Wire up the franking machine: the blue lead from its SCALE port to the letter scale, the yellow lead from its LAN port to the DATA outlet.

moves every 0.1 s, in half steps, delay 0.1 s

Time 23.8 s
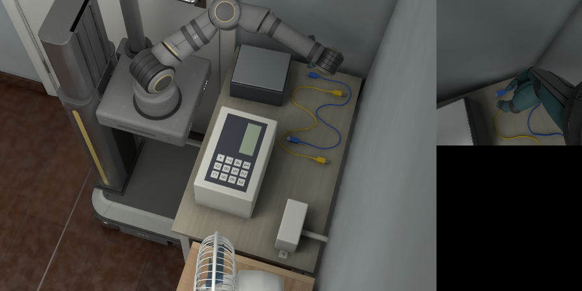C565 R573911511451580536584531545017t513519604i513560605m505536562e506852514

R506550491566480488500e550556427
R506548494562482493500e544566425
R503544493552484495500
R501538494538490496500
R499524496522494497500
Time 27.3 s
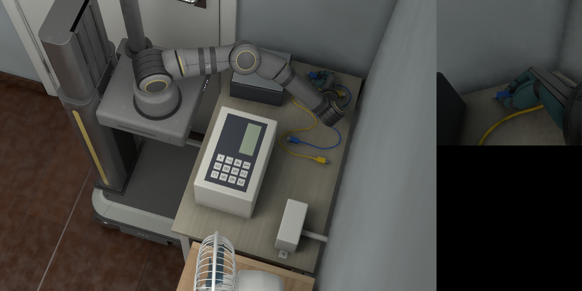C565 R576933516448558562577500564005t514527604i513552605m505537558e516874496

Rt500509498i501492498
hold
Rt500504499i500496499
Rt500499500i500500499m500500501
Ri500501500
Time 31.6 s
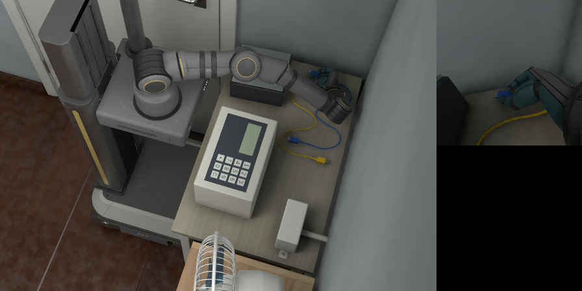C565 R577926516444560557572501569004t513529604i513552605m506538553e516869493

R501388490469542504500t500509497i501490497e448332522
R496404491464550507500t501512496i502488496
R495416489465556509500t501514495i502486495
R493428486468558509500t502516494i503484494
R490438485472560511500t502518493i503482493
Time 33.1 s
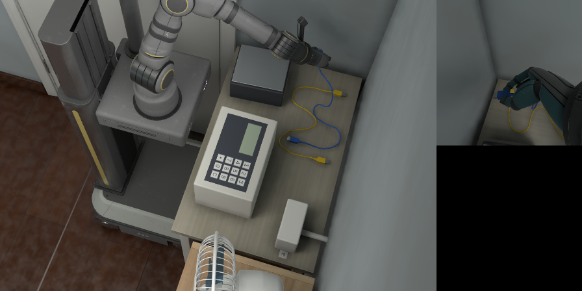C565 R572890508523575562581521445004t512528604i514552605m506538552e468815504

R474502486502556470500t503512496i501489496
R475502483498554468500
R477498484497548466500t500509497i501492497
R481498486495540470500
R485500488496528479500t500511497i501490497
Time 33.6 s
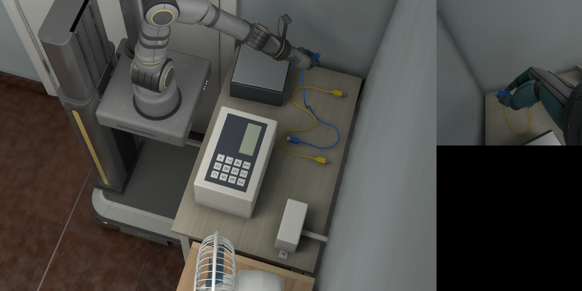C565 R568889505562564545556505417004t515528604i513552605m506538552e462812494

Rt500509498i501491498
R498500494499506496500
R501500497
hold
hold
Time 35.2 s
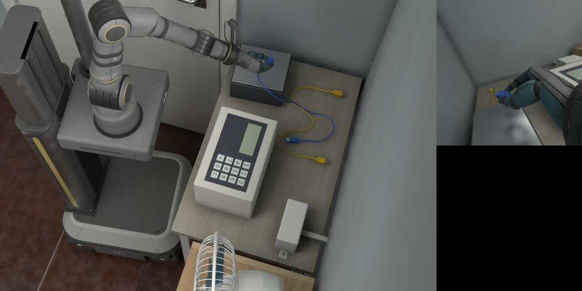C565 R527889502564560548560500420004t514528605i513552605m506538552e422812476

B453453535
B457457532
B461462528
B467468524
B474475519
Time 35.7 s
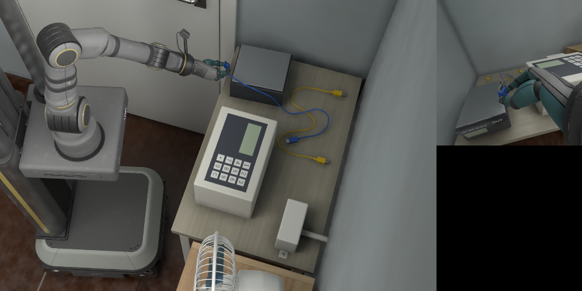C565 R498889497558560555569500428004t514528605i513553606m506538552e398812460

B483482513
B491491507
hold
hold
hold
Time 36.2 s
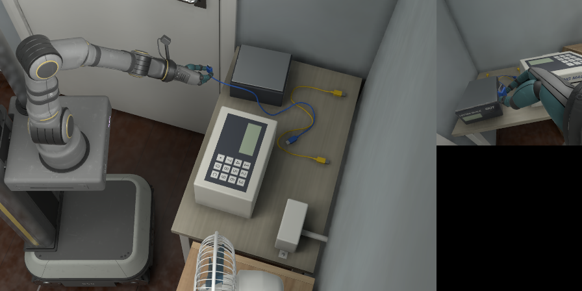C565 R490889495556560557571500430004t514528605i513553606m506538552e392812456

hold
R497500499
R483506507500502500500
R467512515
R453516519500504500500
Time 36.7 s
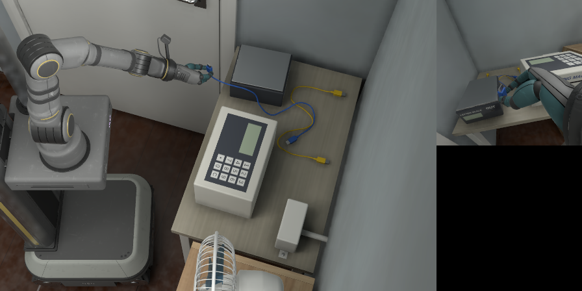C565 R489890495556560557571500430004t514528605i513553606m506538552e392812456

R448518522500504500500
R446520523500506500500
R446520523
R444520525500504500500
R444520525500504500500
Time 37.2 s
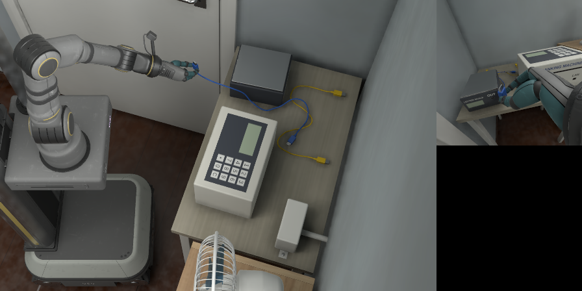C565 R477894501558560555569500427004t514528605i513553606m506538552e390812457

R446520523502506499500
R446520523
R449518521501504502500
R455516520501504502500
R470510513
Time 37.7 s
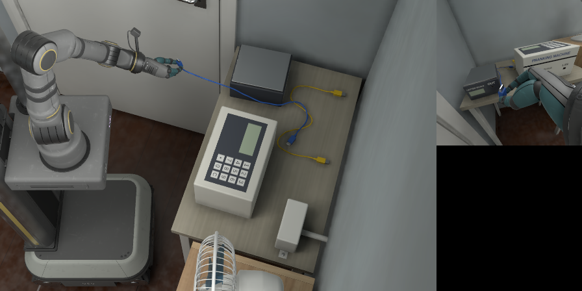C565 R466898506560559553566500425004t514528605i513553606m506538552e388812460

hold
hold
hold
hold
hold
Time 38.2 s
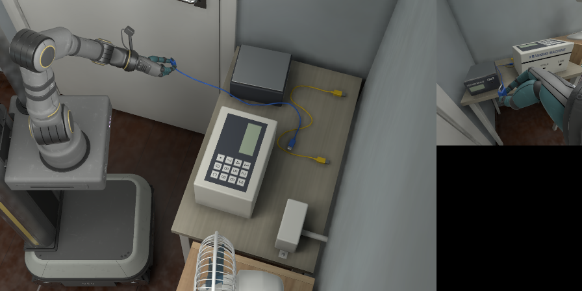C565 R462899508561559553565500424004t514528605i513553606m506538552e387813462

Rt500508497i502490497
hold
R511502498500502500500
R531508496500510500500
R556514494500516500500
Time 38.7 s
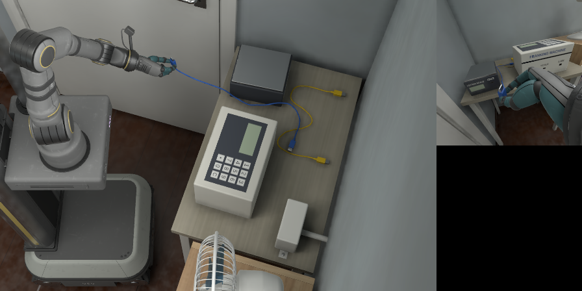C565 R463900508561559552565500424004t513528604i513552605m506538552e387813463

R578520492500524500500e503532582
R591524488500526500500
R596524490502530499500t501511497i501489496
R598524489502530499500t501513496i502487495
R595524488500528500500t501515495i502485494
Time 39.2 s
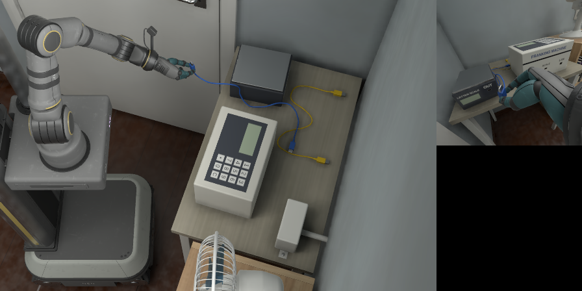C565 R478904506569559541551500414004t513528604i513552605m506538552e389819478

R587522491500524500500t502518493i503483493
R575518494500520500500t502520492i503482492
R563512497500516500500t502521492i503481492
R550506500500510500500t502516494i503485494
R542504501500506500500t501509497i501492497
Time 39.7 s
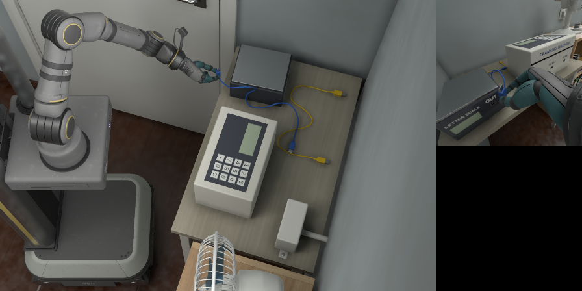C565 R498909504576559527534500406004t513528604i513551605m506538552e401831490

R537502502i501492498
R535500503502502499500
R534500504
R534500504
R532500505i502490497
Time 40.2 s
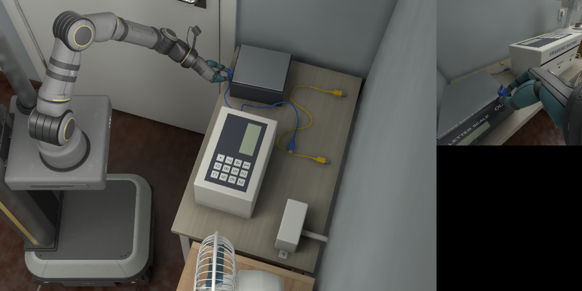C565 R505909505577559526532500405004t514529604i513552605m506538552e405834491

R534500504e517520508
R535500506t501512497i502488496
R532502505
R524502504t500509498i501491497
R516504502
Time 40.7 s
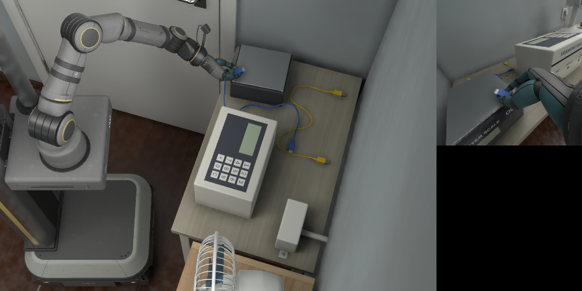C565 R512909507577559526532500405004t514528604i513552605m506538552e409838492

Rt501511496i502489496
Rt500509497i501491497
hold
hold
hold
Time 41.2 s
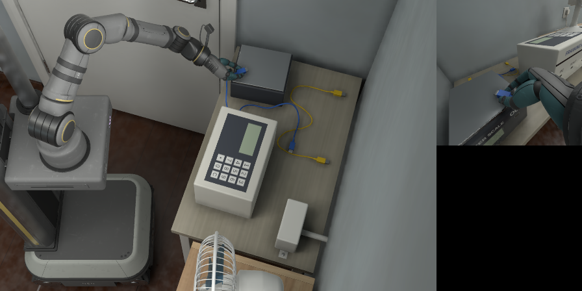C565 R514909507577559526532500405004t514528604i513552605m506538552e411839492

R486494500500508500500t501511497i502490497
R469488501500516500500t501516494i503484494m500500501
R447488503498524501500t501520492i503481492
R437494503498530501500t501518493i503483493
R438506505499536503500t501513495i503486495m500500499
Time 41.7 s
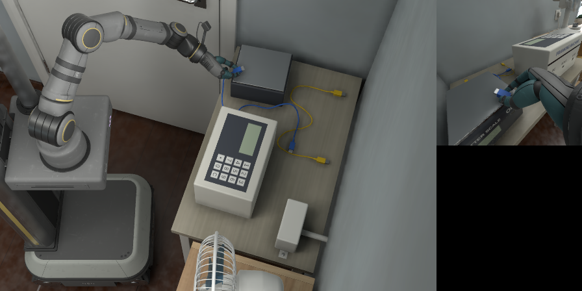C565 R508908507579559518522500403003t514529604i513552605m506537553e408837492

R448518508501538502500t501516494i503484494
R465530509501540502500t502519492i503481492
R479540511501538502500t501517493i502482493
R490546511499536503500t501511496i500488495
R497548509499530503500i498487495
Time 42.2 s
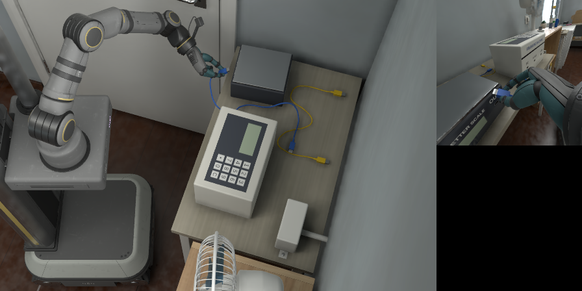C565 R499913509580560495494500400003t512529604i515552605m506537552e411846497

R502544506499524503500t504512497i501488496
R505538504501518502500t503512496
R504524502
hold
hold
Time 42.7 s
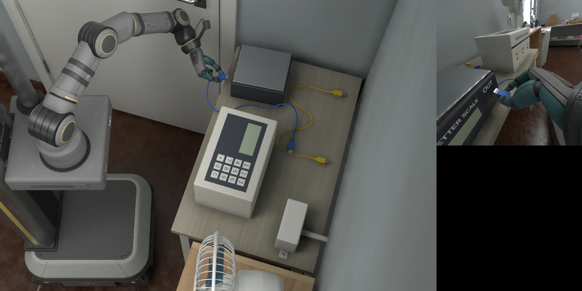C565 R499922510578561483479500402004t514529604i514552605m506537552e416856499

R501500497
hold
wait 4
R506502498501502502500
R512506497501502504500
R516508495501502504500
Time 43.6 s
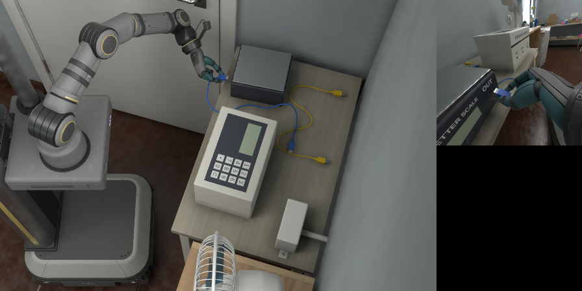C565 R499922510578561483479500402004t514529604i514552605m506537552e416856499

R516508495501502504500
R512504497
R509502496
R507498496
R507496496
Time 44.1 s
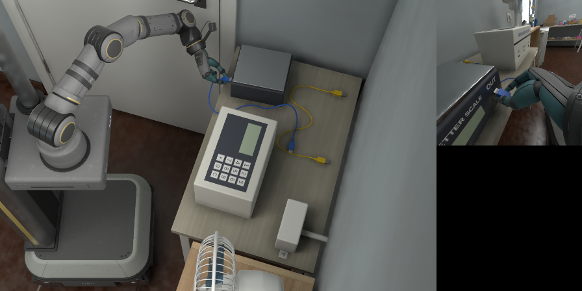C565 R502924509576563482477500403004t514529604i514552605m506537552e419859498

R505494497
R503492498
R503490498t502515495i502485494m500500501
R504490499t503518494i503482493
R506492498500502500500t503520492i503479491
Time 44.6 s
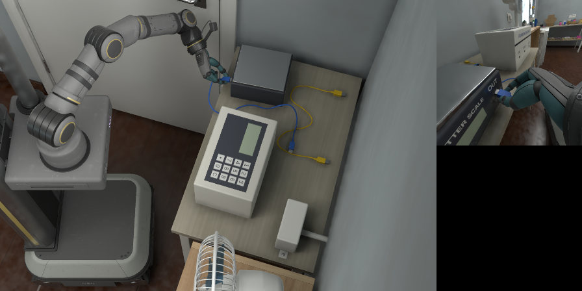C565 R503923509576563482477500403004t514529604i513552605m506537552e419859498

R506494498t504523490i504477490
R507496500500502500500t504525488i502474487
Rt505526488i502473486
R503498498i505474487
hold
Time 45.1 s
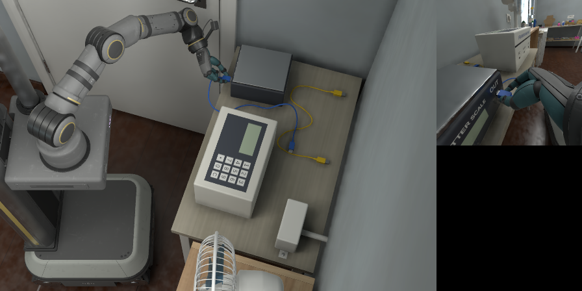C565 R503922509575563481476500403003t513530604i513552605m506537553e420860498

hold
hold
hold
R508498497501500497500t507536477i508464476
R512498497t508541470i510459469
R515498497t509542469i511458468
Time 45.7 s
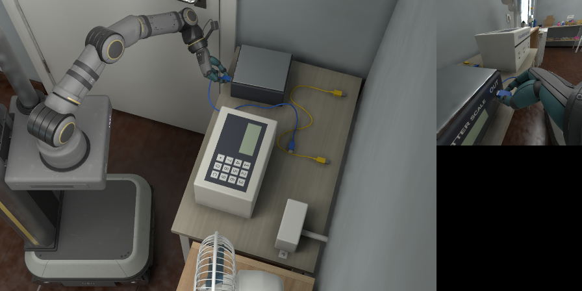C565 R503922509575563481476500403002t513530604i513552605m506537553e420860498

R517498496501500497500t509542469i512457467
R518500495499500496500t509540470i512455464
R520500494t509538471i513453463
Rt510537472i514452462
Rt510535474
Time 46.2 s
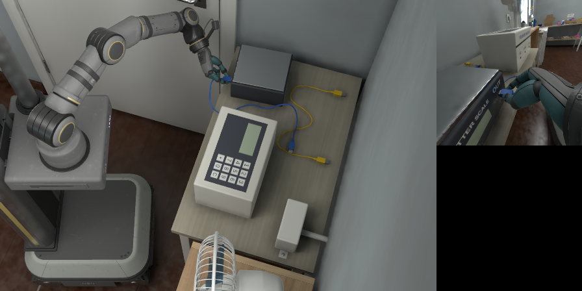C565 R505921510577562481476500403000t511537601i512558605m506537553e421862498

R516500495i514450461
hold
hold
hold
Rt511532476i514449462
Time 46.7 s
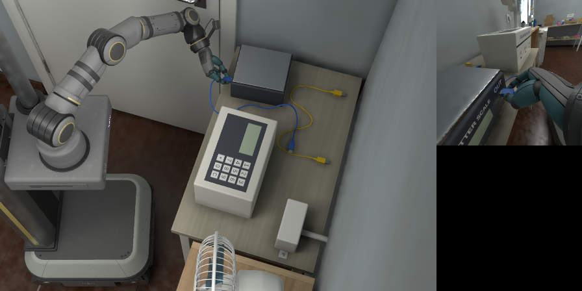C565 R505921510576562481476500403000t510538601i512559605m506537553e421862497

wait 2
R505500497t506518490i506468487
R496498501t500501500i500499500
R488498500499498498500t500499500i500501500
R483500499500496500500i500502500
R475500498500494500500t500500499
R471500495500494500500
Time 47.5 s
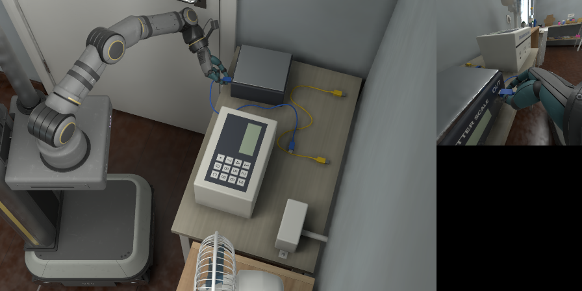C565 R503922510577561482477500403002t510535601i512561605m506537553e419859498

R478500495
R491500497500498500500
Rt501495501m500499503
R501498497t502490503i501498500m500499506
Rt502489503i501497500m500499506
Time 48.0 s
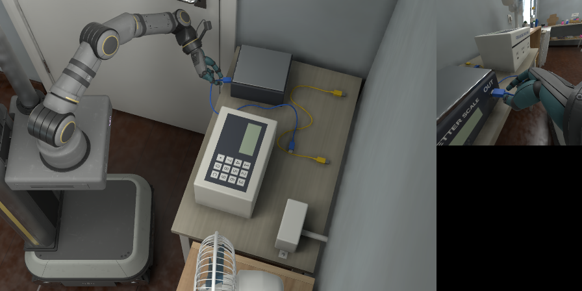C565 R500922510578561484479500402003t510533601i512561605m506537554e417856498

Ri500496500m499500505
Rt501495501i500497500m499500504
Rm500500502
Rm500500502
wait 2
R500502493500498500500t500504500i500496500
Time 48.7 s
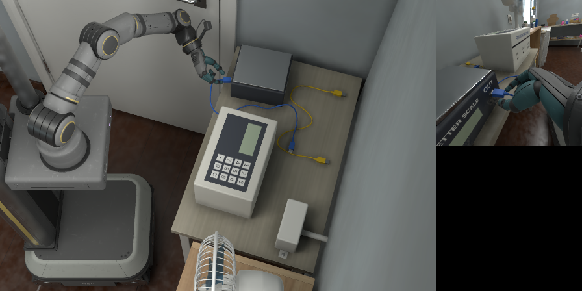C565 R500922510578561484479500402011t512523604i513557605m505536562e417856498

R500502488
R500502488i500495500
Rt500503500i500495500
Rt500503500i500495500
Rt500503500i501495500
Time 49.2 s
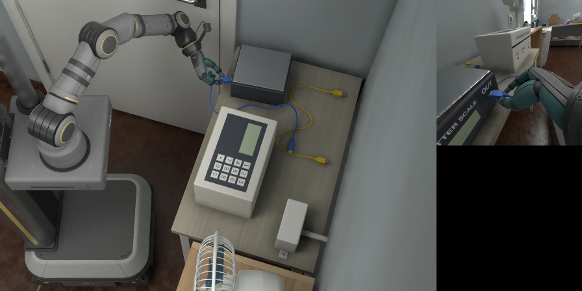C565 R500922508578561484480500402005t513527604i513552605m505536562e416855498

Rt500499500i500498499
Rt501506498i501492497m500500499
Rt501508498i502491497m500500498
Rt501509498i502491498
R505498504t501509497i501491497m500500498
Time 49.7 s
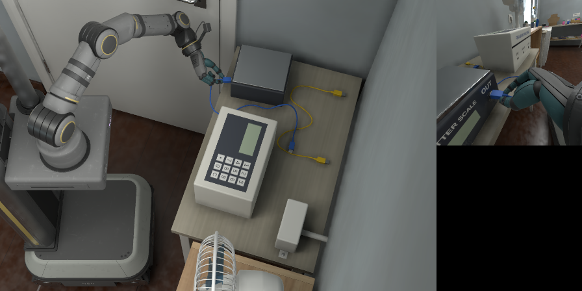C565 R499922508578561484480500402000t513529604i514548605m505536561e416854498

R507496507t501508498m500500498
R514498507t502508498i501491497
R518498502t502508497i502490496m500500498
R523498499t502509497i502488496
R527498494t502510497i503486495
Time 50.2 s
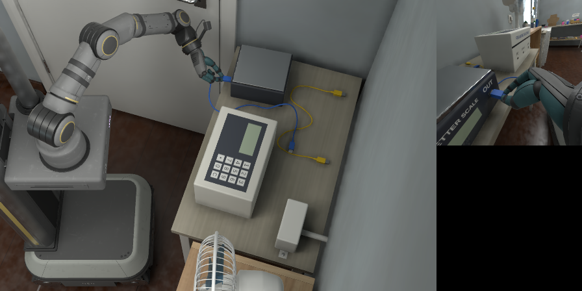C565 R500922510577561484480500402000t512532603i513547605m505536558e417856498

R526500495t502511496i503485494
Rt502513495i503484493
Rt501514494i502483492
Rt501514494i502482492m500501499
R515500497t501515494i502481491
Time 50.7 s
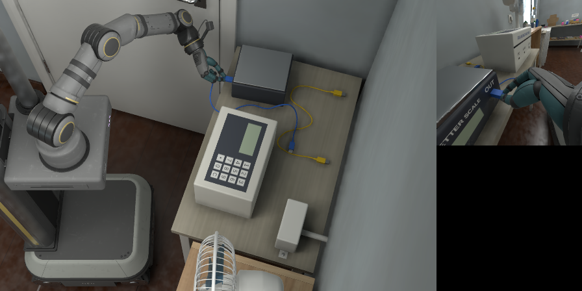C565 R501922509577561483479500402000t514533603i515547605m505536558e418857498

Rt502516493i504480490m500501498
Rt502517493i504479490
Rt502518492i504478489
Rt502519491i504477488m500500499
Rt502520491i505476488m500500498
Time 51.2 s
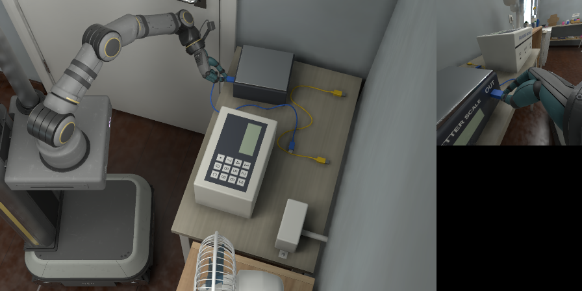C565 R502921509578561484480500402000t513534603i514547605m505538556e419857498

hold
Rt502519491i504477488m500500498
Rt502518492i504478490
Rt501515494i503481492
Rt501513495i503483493
R499502498t500510496i502485494
R496502501t500508498i501489496
Rt500506498i502492497
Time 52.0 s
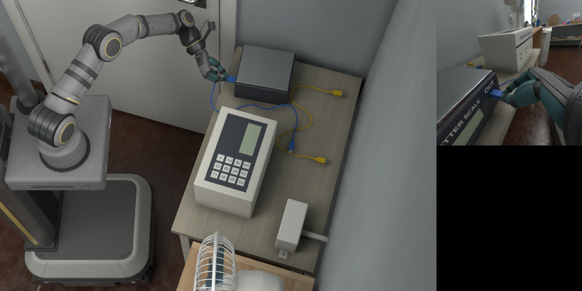C565 R503921509578561484480500402000t514533604i514546606m505538553e419857498

R496502501t499505499i501494498
Rt499504499i500495499m500500501
Rt499503499i500496499m500499503
Rm500499504
Rt499503499
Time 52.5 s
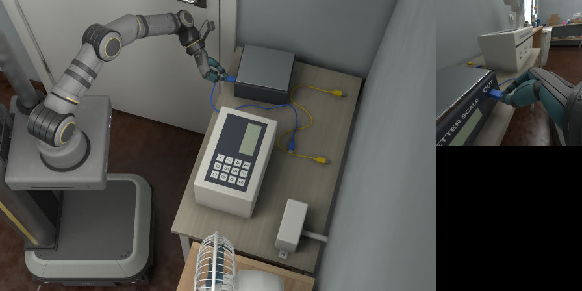C565 R502922509578561484480500402000t514531605i514545606m505537554e418857498

Ri500497499m500500503
hold
Rt499503499i500498499m500500502
Rm500500502
hold
Rt499502500i500498500
Rt499500500i500501500m500500501
Rt499494500i499508500m500500502
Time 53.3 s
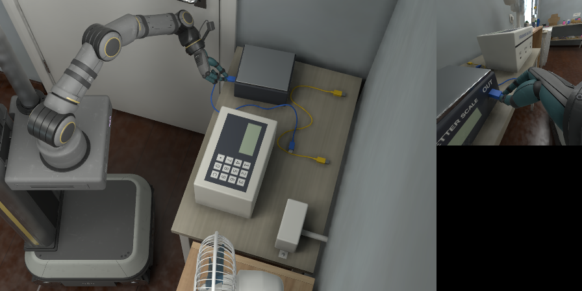C565 R502922509578561484480500402000t514530605i514545606m505537560e418857498

Rt499491500i499512500m500500502
Ri499511500
hold
hold
hold
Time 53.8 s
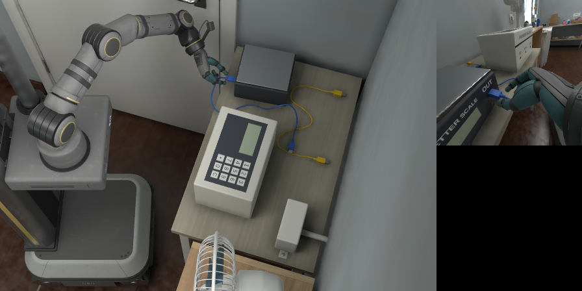C565 R502922509578561484480500402013t513522605i513557606m505537562e418857498

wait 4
R501498497
R496490498498500494500
R492480498498500489500e479490509
R488470496497500485500
R484462487498504487500
R479450464499510491500
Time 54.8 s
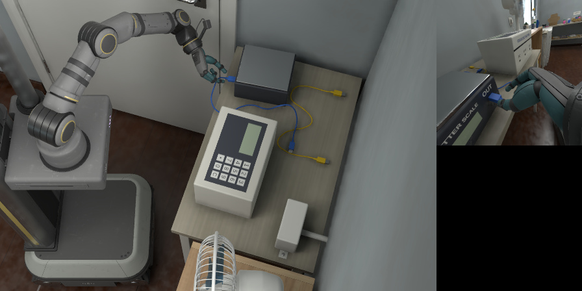C565 R501918509581556484480500402013t513521605i513557606m505537562e416855499

R474438438501516497500
R470426417501520502500
R467422407502522506500
R467422399502526506500e479424454
R470426393502528506500e483432452
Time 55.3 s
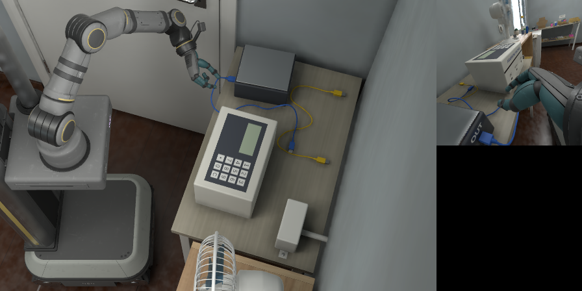C565 R494904494579555474468501405013t513521605i513558606m505537562e411841494

R474434388502532506500e487444451
R481442383504536507500e496452450
R486454377505538508500
R492460374505540508500
R497470371505542508500
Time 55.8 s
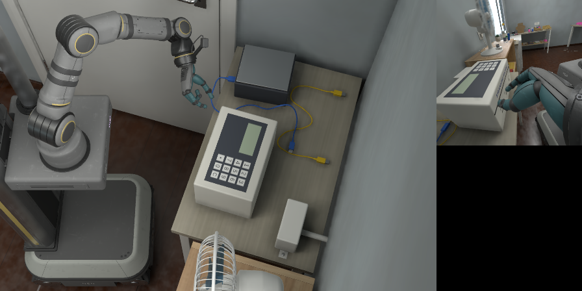C565 R489890466566561455443501418013t513521605i513558606m505537562e409827481

R499474371505544508500
R502476372505544508500
R502478379504540507500
R501482396504534507500e527504480
R501486421503526505500
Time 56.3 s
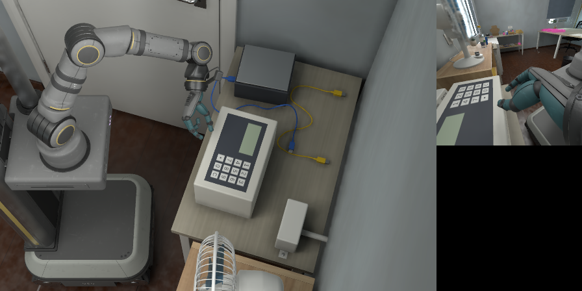C565 R488886441548566441422500437013t513521605i513558606m505537562e415825474

R501492454
hold
R500498493500502500500
hold
hold
hold
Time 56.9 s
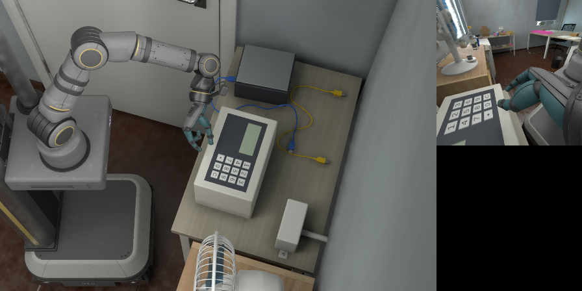C565 R488885433541567438417500445013t513521605i513558606m505537562e418826472

R500500500 B504504499
B512511496
B521519493
R507502503500500500500 B529526490
B536532487
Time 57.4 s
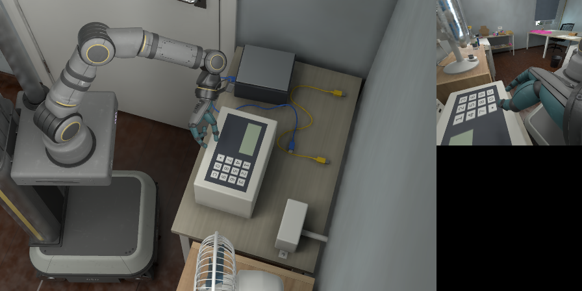C565 R495884438540567437416500446013t513521605i513558606m505537562e426826478

B542537484
B547541483
R502500499 B550545482
B552547481
B552547481
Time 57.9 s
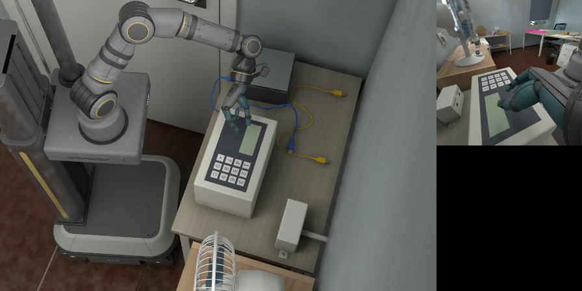C565 R519885451536567435413500452013t513521605i513558606m505537562e452826495

B551545482
B548543483
B544539484
B539534486
B532528488
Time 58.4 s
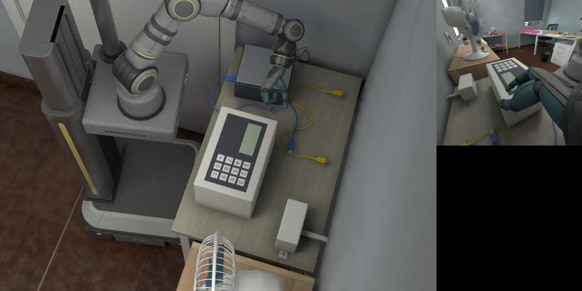C565 R544885463532567433410500457013t513521605i513558606m505537562e480826511

B524522491
B515515494
B507507498
hold
hold
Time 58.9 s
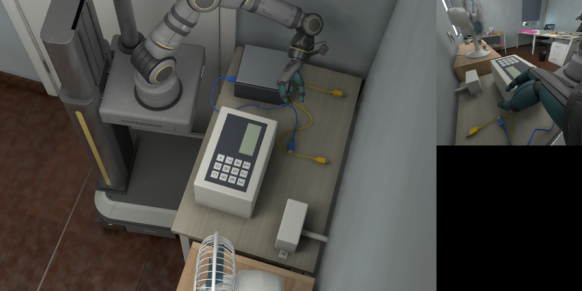C565 R552885466531567432409500459013t513521605i513558606m505537562e488826516

hold
hold
hold
hold
R506518498500510500500
R512542497500522500500
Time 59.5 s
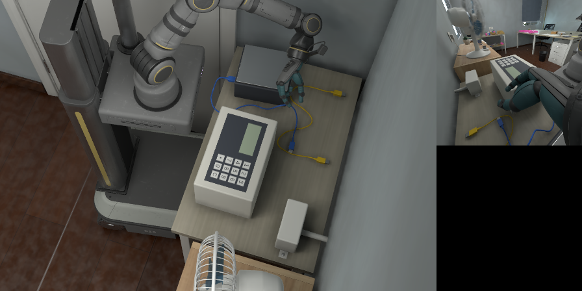C565 R551885466531567432409500459013t513521605i513558606m505537562e488826516

R519572497503536501500e576562484
R521592496503544501500e587576462
R521606496503548501500e591588442
R518612495502548499500e585600437
R516610495502546499500e571604434
